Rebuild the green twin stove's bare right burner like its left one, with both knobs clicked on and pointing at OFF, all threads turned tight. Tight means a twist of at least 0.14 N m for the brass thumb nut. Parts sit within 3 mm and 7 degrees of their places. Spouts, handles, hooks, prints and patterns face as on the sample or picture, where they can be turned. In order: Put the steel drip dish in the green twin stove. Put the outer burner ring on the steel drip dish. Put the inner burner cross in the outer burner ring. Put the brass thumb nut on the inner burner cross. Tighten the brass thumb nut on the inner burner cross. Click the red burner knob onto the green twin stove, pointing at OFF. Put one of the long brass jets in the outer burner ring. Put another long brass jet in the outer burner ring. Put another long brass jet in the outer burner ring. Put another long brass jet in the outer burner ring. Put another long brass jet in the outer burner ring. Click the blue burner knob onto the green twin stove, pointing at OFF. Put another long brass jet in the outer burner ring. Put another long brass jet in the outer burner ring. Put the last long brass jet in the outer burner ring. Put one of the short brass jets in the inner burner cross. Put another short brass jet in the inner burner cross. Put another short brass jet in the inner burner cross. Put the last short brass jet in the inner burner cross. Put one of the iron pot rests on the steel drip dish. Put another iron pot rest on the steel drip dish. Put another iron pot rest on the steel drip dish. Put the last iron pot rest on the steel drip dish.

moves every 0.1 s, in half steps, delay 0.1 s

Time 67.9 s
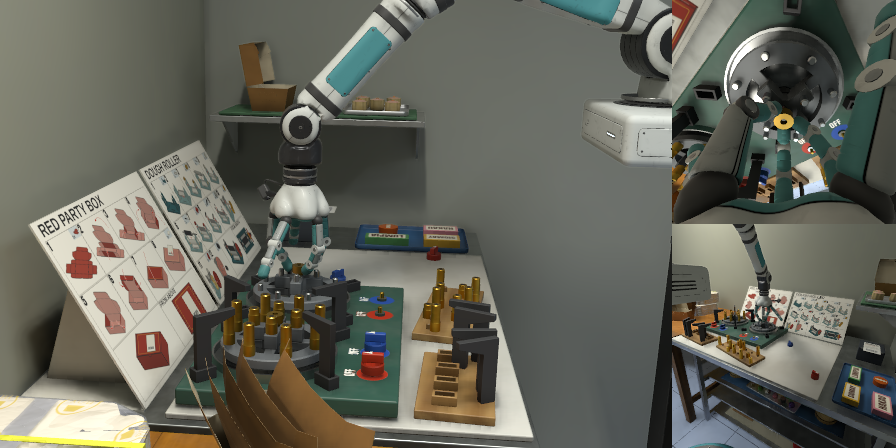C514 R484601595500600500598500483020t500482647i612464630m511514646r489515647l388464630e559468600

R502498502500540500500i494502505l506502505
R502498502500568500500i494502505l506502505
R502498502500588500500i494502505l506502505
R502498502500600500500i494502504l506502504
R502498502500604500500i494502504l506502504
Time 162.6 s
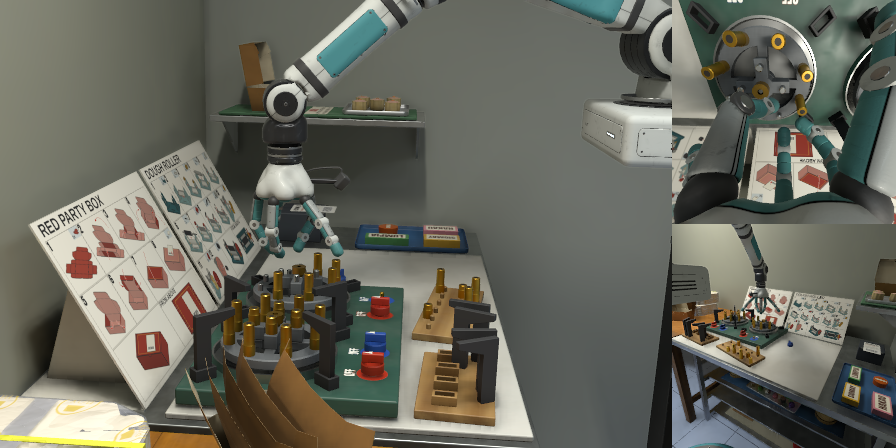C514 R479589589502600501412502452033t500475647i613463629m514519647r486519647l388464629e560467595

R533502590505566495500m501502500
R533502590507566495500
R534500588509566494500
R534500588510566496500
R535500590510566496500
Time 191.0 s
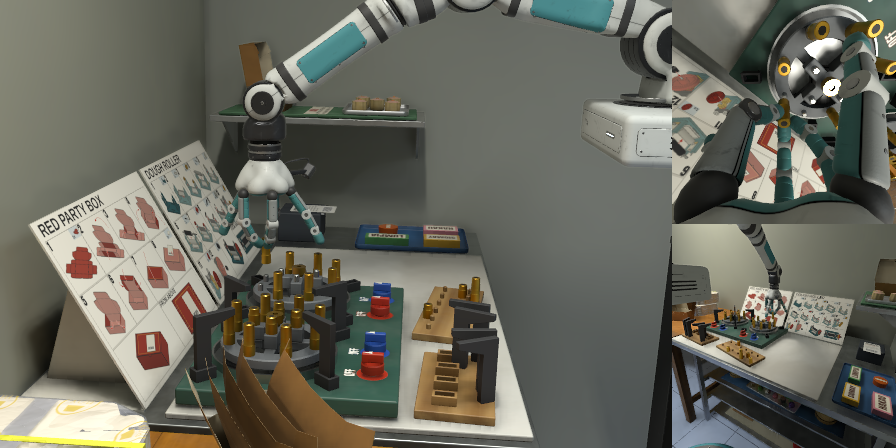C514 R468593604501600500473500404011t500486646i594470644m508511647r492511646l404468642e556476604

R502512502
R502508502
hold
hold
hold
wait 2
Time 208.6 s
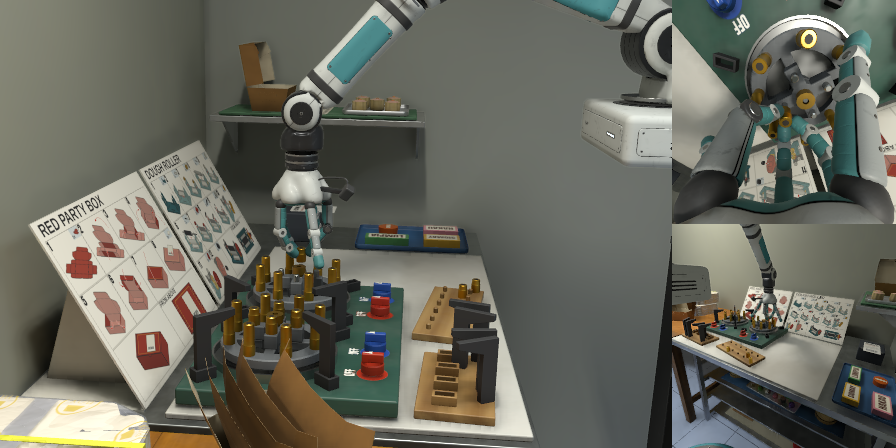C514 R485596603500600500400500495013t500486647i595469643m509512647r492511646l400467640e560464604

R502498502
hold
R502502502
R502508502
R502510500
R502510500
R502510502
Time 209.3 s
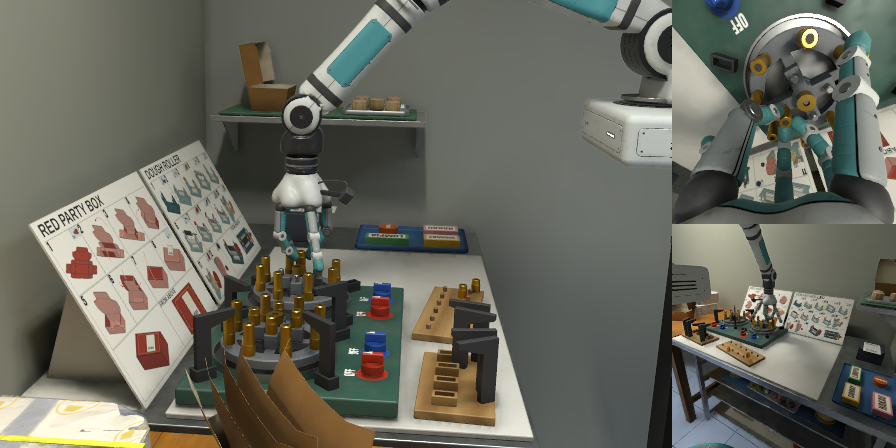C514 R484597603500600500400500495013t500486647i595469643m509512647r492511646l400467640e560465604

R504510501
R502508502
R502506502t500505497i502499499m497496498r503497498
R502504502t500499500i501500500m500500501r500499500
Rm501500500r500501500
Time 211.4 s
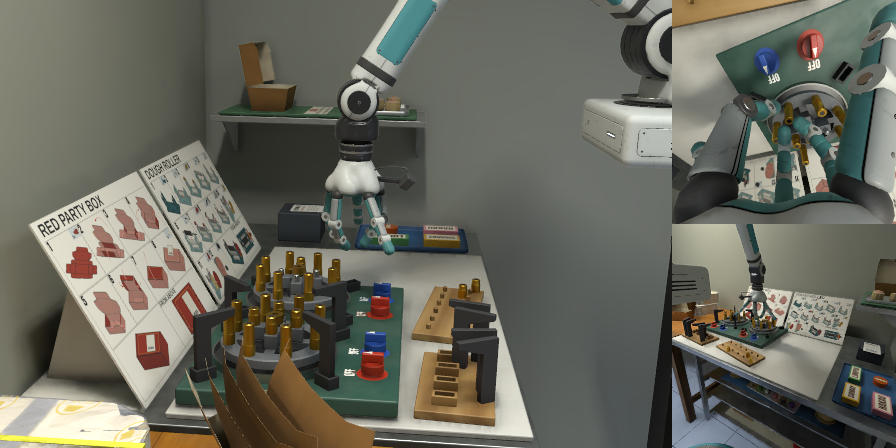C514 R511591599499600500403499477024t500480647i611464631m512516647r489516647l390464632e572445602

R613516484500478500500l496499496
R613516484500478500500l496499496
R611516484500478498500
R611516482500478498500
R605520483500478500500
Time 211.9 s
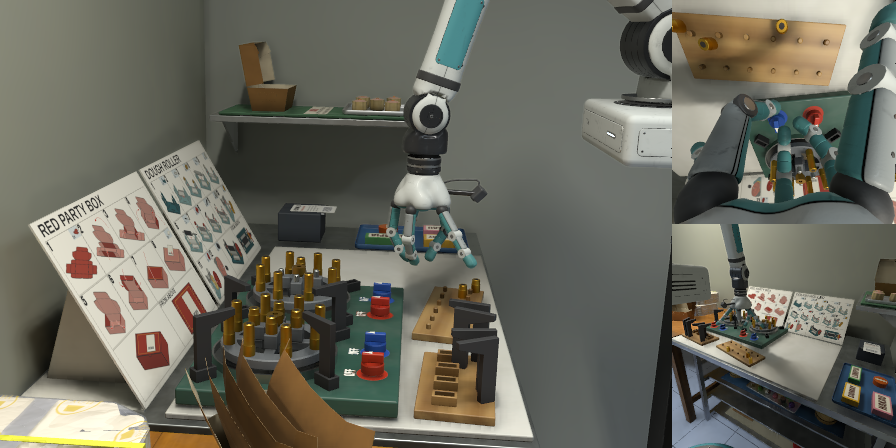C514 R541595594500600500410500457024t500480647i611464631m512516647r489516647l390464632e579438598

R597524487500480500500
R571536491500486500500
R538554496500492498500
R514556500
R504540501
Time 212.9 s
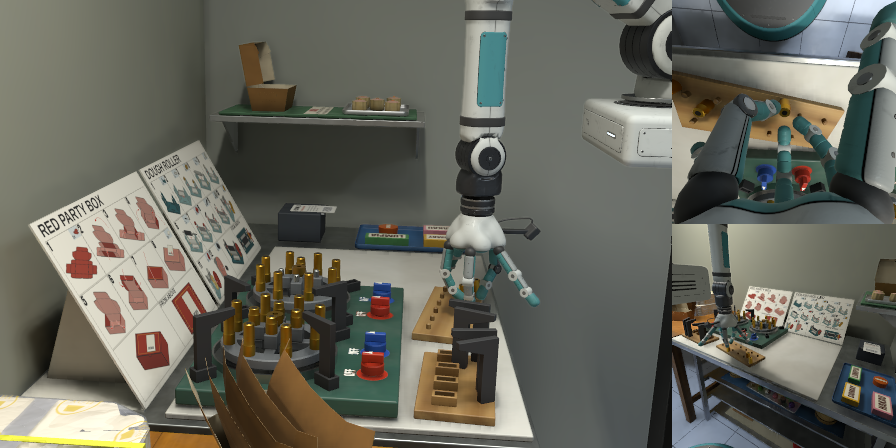C514 R562612590500600500417500444024t500480647i611464631m512516647r489516647l390464632e571447592

hold
R500510502500500502500
R500520502
R500522502
R500518500t500502500i502499498m498498500r501498500l497499497
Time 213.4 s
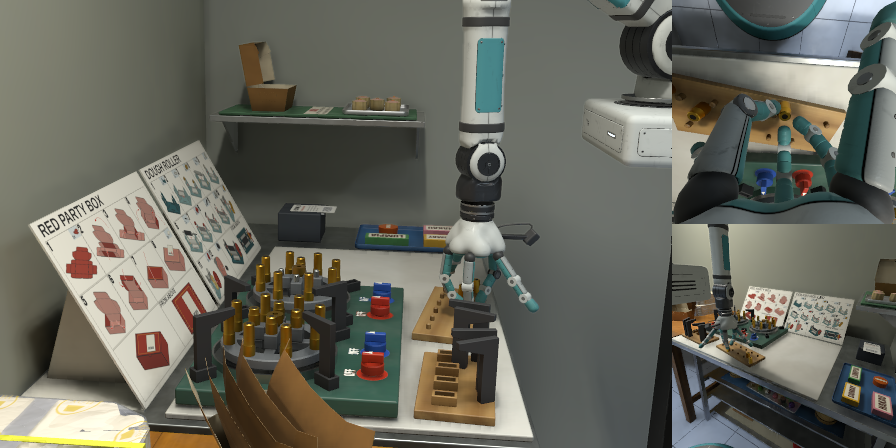C514 R562615590500600500417500444024t500480647i611464631m512516647r489516647l390464632e569450592

R502512502t500506500m496495500r503496500
R502506502
R502502502t500506500i501500499m496495500r503496500
Rt500501499m499499499r503495500
hold
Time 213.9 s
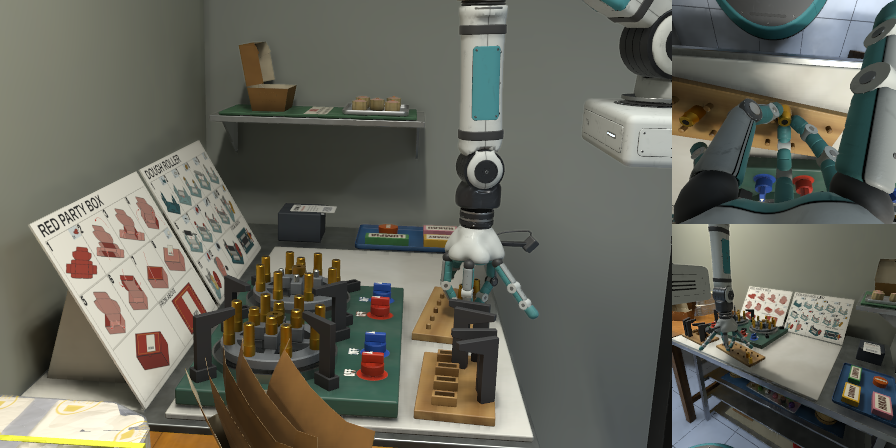C514 R562617590500600500417500444015t500485648i612464630m509513648r491512647l390464631e568453591

Rt500504498m498496498r501499499
Rt500508497i500500499m495493497r502497497l499500499
R502500502t500511496i497501503m494492496r503495496l502501502
R500496502i494502505r504495496l506502505
R500478502i494502505m494491495r504494496l507502505
R500454502t500510495i494502505r505494496l507502505
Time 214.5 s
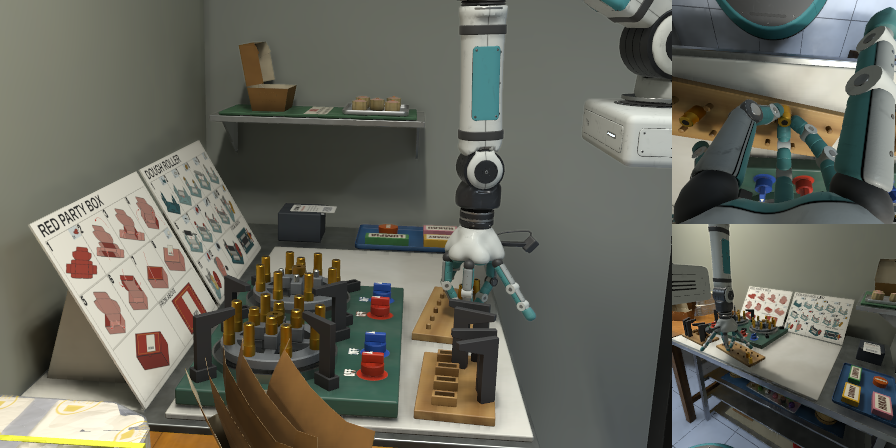C514 R561617590500600500417500444013t500486647i607465634m508512648r492511647l392465634e568453591

R490430502i494502504l506502504
R472418500t500510494i496501503l506502504
R443430499500498500500t500511494m494490494r505493496l506502504
R415452497m494489493r506493495l507502504
R400468498500498500500t500511494
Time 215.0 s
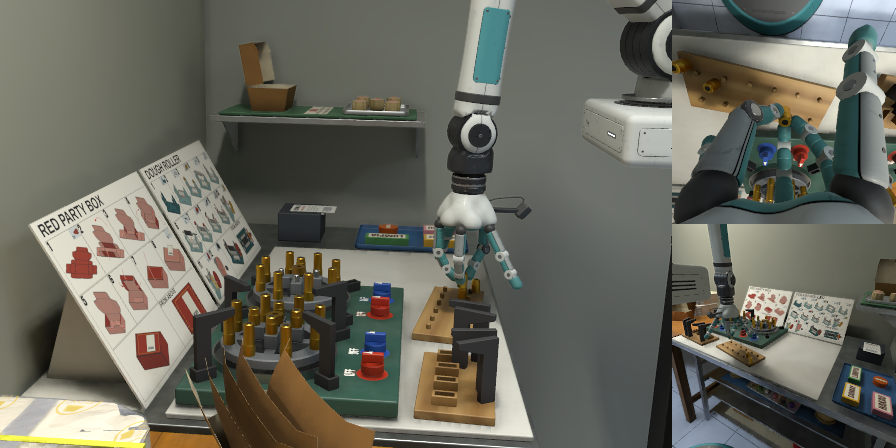C514 R555600590499600500418499443013t500486647i599468641m508513648r492511647l402468641e578439594

R398474498500498500500l504501502
R400474498500498500500l504501502
R400474498500496500500
R398474498
R398476498500498502500l502501501
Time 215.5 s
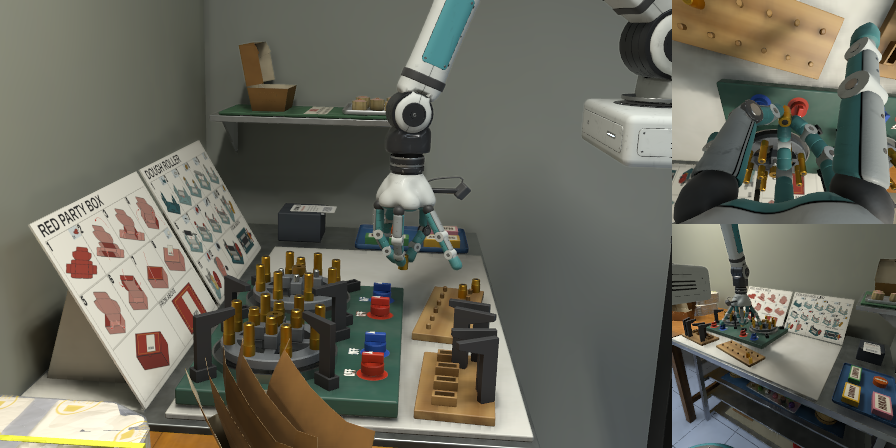C514 R527593589500600500419500441012t500486647i600468640m508512648r492511646l409470644e576441596

R400476498500498502500
R400474498
R398474498498498502500
R401476500498496500500
R411486500
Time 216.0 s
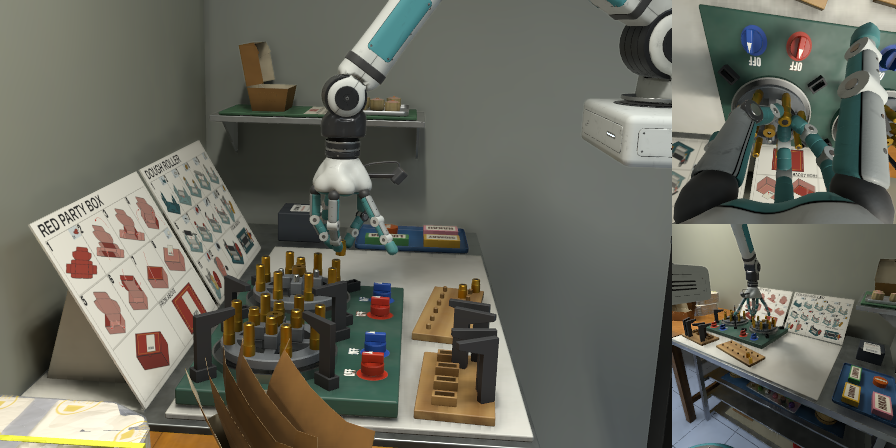C514 R500587588500600500420500440012t500486647i600468640m508512648r492511646l410471645e569449596

R425502500500498502500
R455528499
R484546501
R498540502
R502524502
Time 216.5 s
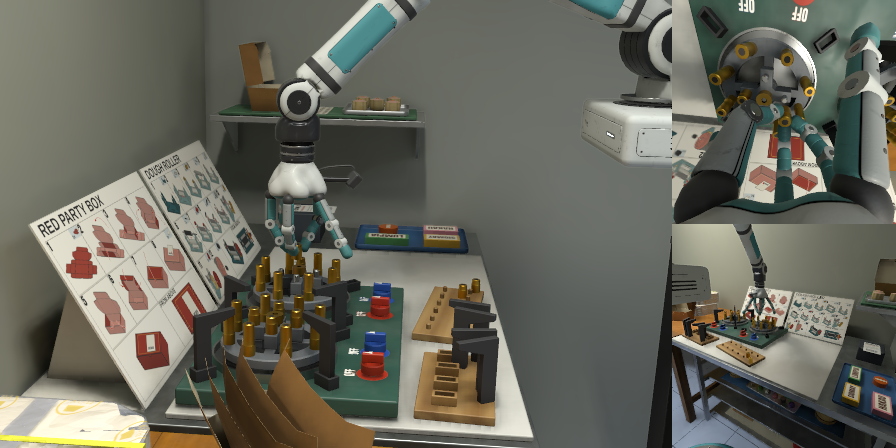C514 R483591587500600500421500438012t500486647i600468640m508512648r492511646l410471645e561463596

R502514502
R502510502
R502504502
hold
hold
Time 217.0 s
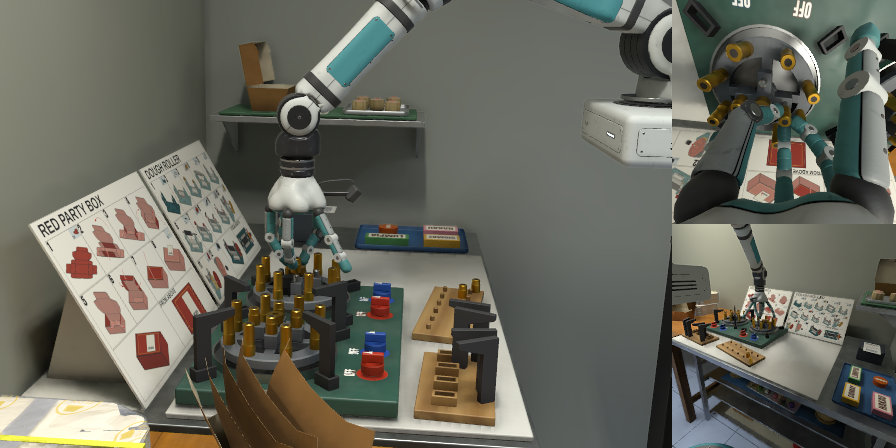C514 R483596587499600500421499438012t500486647i600468640m508512648r492511646l410471645e560466596

hold
R504502501
R504508501
R504510501
R502508500
R502508500
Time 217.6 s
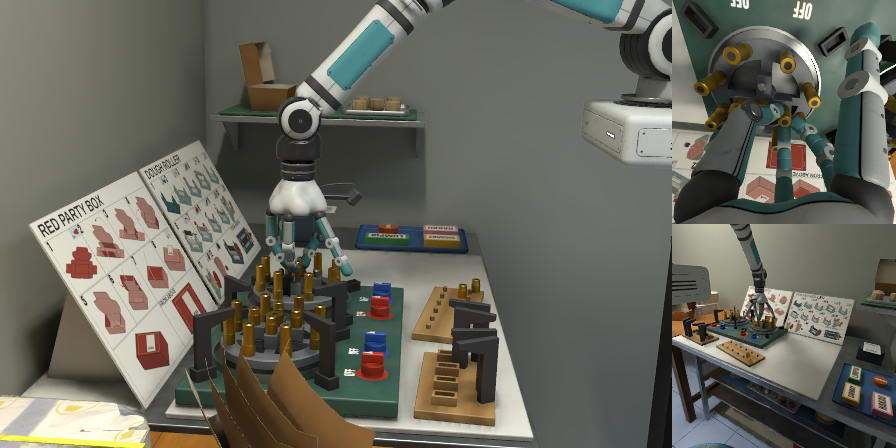C514 R483597587499600500421500438012t500486647i600468640m508512648r492511646l410471645e560466596

R502508502
R503508504t500508496m495492496r505495497
R502506502t500503499m498497499r502498499
R502504502t500499500m500501500r499500500
R502500502
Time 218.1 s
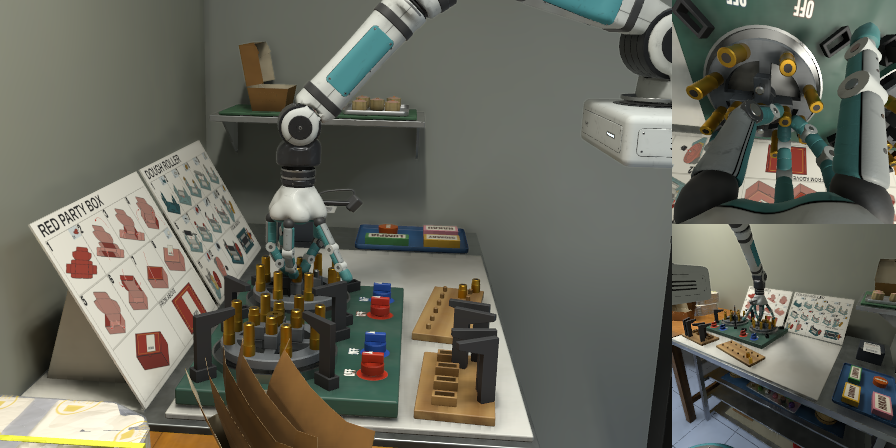C514 R483600587499600500421499438013t500486647i600468640m509513648r492512647l410471645e559468596

R502498502t500499499m501501499r500501499
Rr500501499
Rt500497500m502502500r498503500
Rt500495500i504499497m503503500r497504500l492498496
Rt500497499i508497493m502502499r498503500l487496492
R502492502t500499499r499501500l487496492
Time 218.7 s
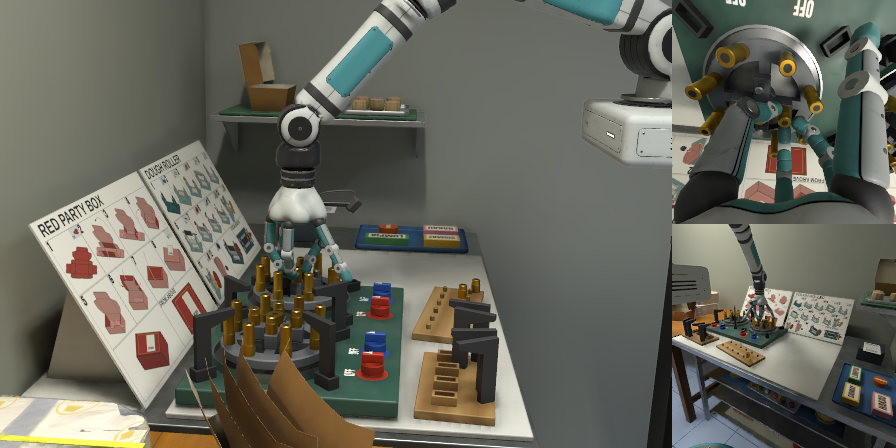C514 R483600587499600500421500438020t500482647i600467640m511515648r490514647l409471645e559468596

R502474502i506498495m500500499l487496491
R509454505i506498495r499500500l489496491
R530442513500504500500l491497493
R554442524500506500500i510497491
R580466534500510498500l497499497
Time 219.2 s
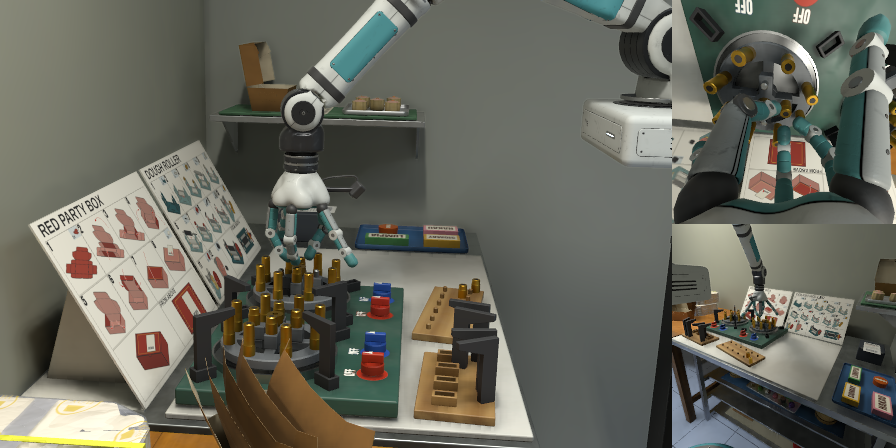C514 R486592588499600500421499439023t500480646i605466636m511516646r488516646l390465632e562461596

R595496539500512498500i507498494
R600514543500512500500
R600516543500512500500
R602514542500512498500i501500499
R602514542500512498500
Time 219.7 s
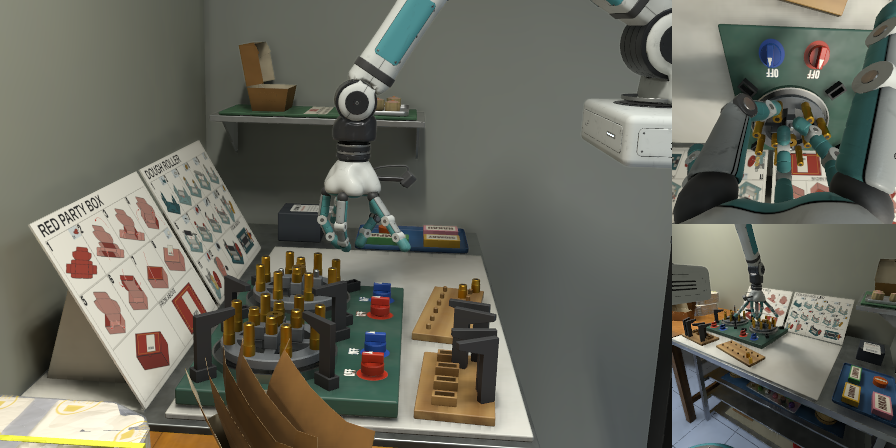C514 R510591598499600500415499448023t500480646i613463629m511516646r488516646l388464629e571446601

R600514543500512500500
R600514543500514500500
R602514542500514498500
R600514543502512498500
R600514543502512500500
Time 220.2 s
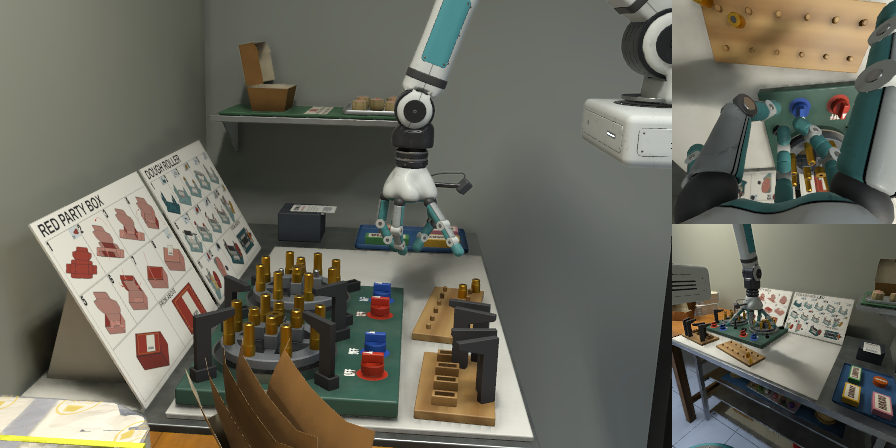C514 R536595609500600499409499458023t500480646i613463629m511516646r488516646l388464629e578439608

R600516541500512500500
R589522536500510500500
R572530531500508498500
R544546519500506498500
R520554509
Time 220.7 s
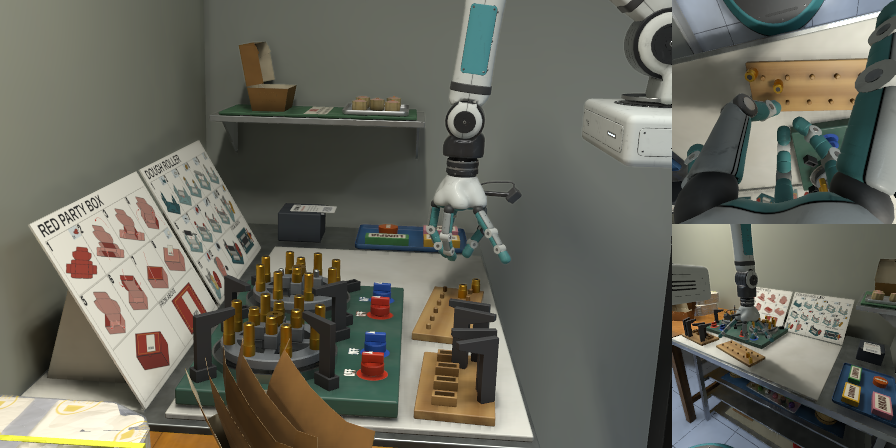C514 R560601619500600500405500467023t500480646i613463629m511516646r488516646l388464629e579438616

R504544501
R502528500
R502516502
R502510502
hold
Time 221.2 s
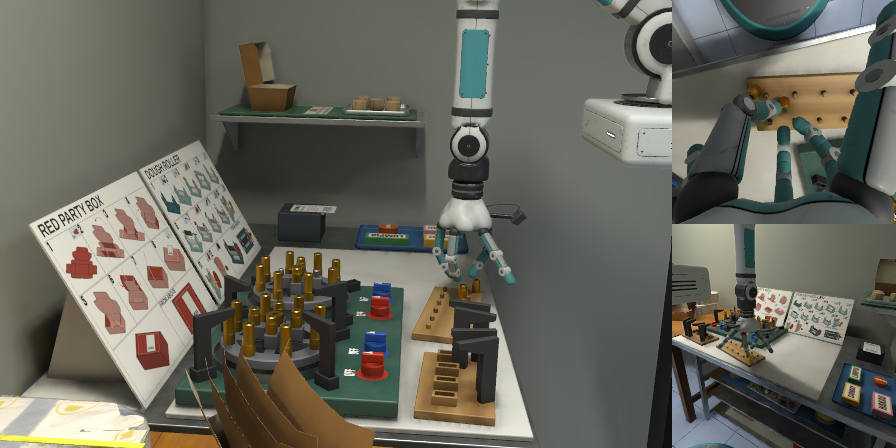C514 R562611620500600500405500469023t500480646i613463629m511516646r488516646l388464629e572447618

hold
hold
R502510500
R502522500500500502500
R502524500
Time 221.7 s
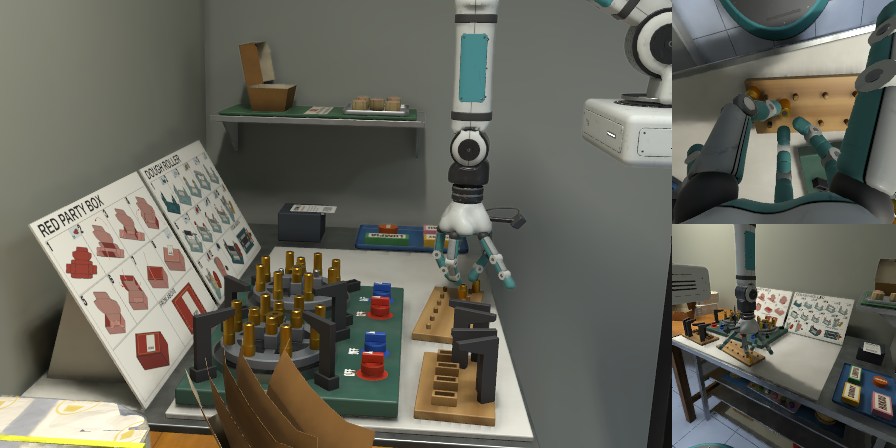C514 R562613620500600500405500469023t500480646i613463629m511516646r488516646l388464629e571448619

R500518502t500501500m499499500r501499500
R502512502t500504500m497496500r503496500
R502508502t500504500
Rt500504500m497496500r503496500
Rt500505500m497496500r503496500
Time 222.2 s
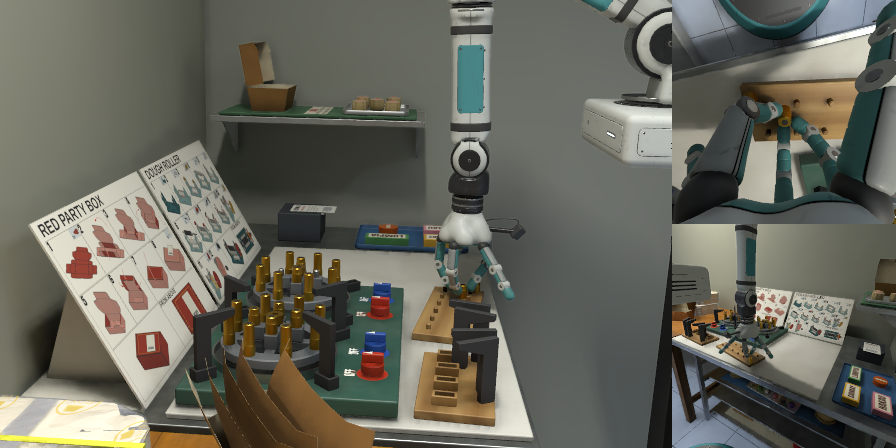C514 R562617620500600500405500469016t500484646i613463629m509513647r490513647l388464629e568453619

Rt500499500m500499500r503496500
Rt500502499m499498499r501499499
Rt500506497i497501502m497495497r503497497l502501502
Rt500510494i494502505m495493495r504495495l504501504
Rt500508496i494502505m496494496r503496497l506502505
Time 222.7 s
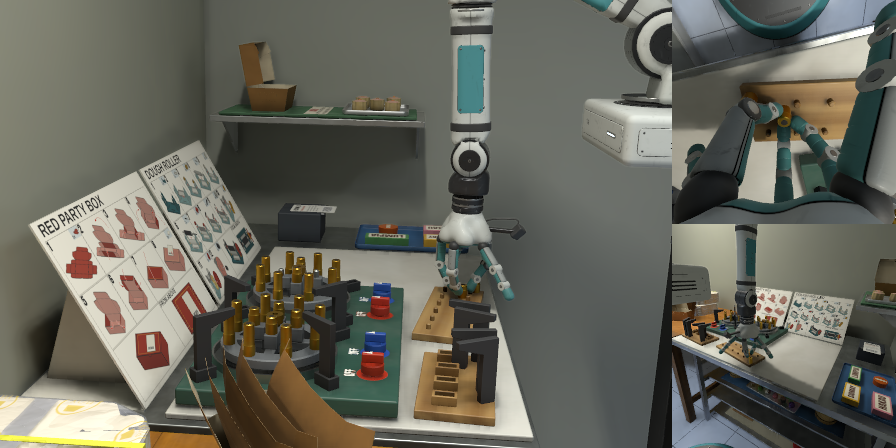C514 R562617620500600500405500469014t500485647i611464630m509512647r492511647l388464630e568453619

Ri494502505l506502505
R500486500i494502505l506502505
R500464500i494502505l506502505
R485446494500492500500i494502504l506502504
R459434486500482500500i494502504l506502504
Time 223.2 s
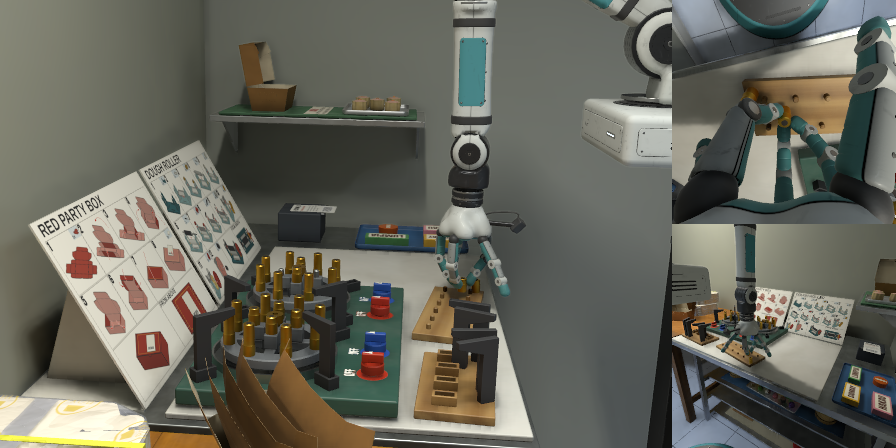C514 R562613620500600500405500468013t500485646i603467638m508512647r492511646l397467637e570450619

R433438476500474500500i493502504l507502504
R414454469500466500500i493502504l507502504
R406466466500462498500i493502504r503495497l507502504
R404468467500462500500i493502503l507502504
R404466467498462500500
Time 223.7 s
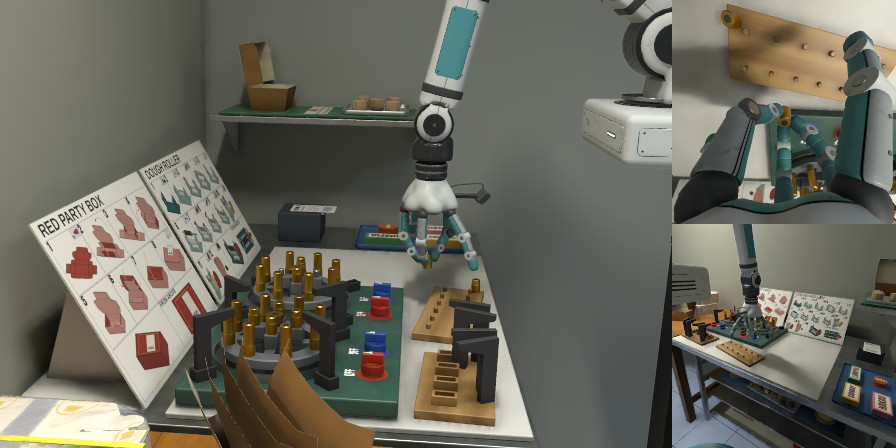C514 R541600612500600500418500443013t500485646i593470643m508512647r492511646l406470643e576441610

R406468467498460500500
R404468467498460500500
R404468467500462502500
R404468467500462502500
R406468466500462500500
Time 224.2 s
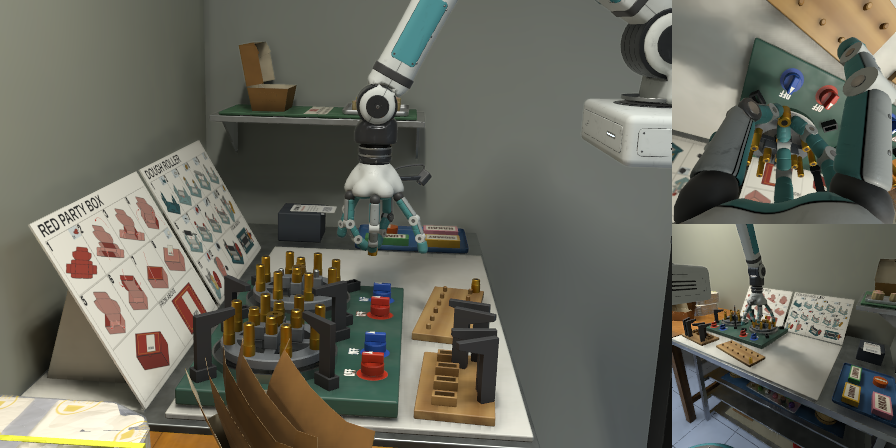C514 R514591603500600500444500417013t500485646i589471645m508512647r492511646l410471645e573444604

R408470468498462500500
R412476469498464500500
R431498477500472502500t500508496m496493496
R462530488500484502500r504495497
R489544496t500509495m495492495
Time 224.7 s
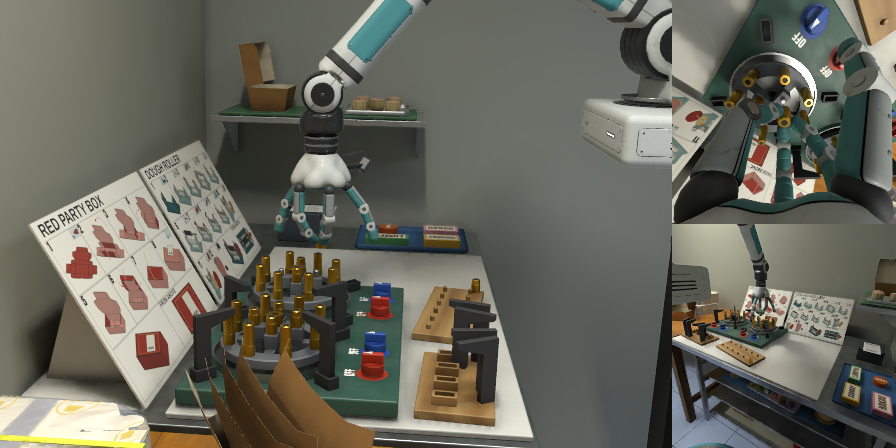C514 R492588595500600500472500404013t500485646i589471645m508512647r492511646l410471645e566453600

R500536500
R502520502r504494496
R502512502
R502506502
R502502502
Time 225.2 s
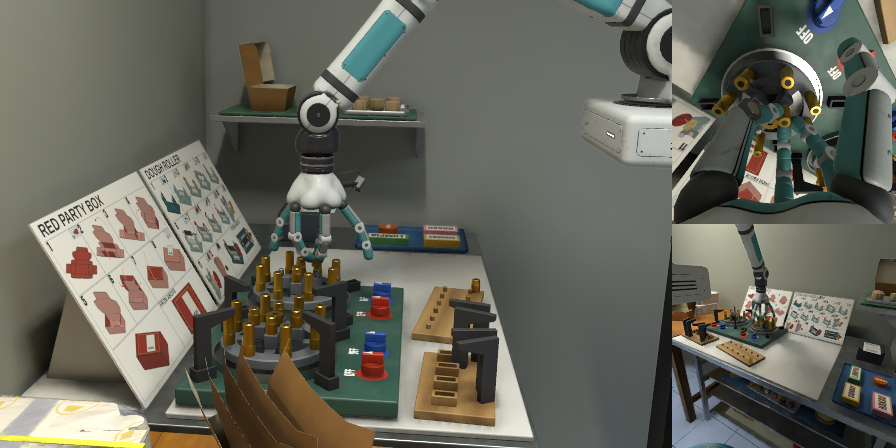C514 R491595594500600500473500404013t500485646i589471645m508512647r492511646l410471645e563459599

Rt500508496m496493496r503496497
Rt500507497m496494497r503496498
hold
R502500502t500507496
R502506502
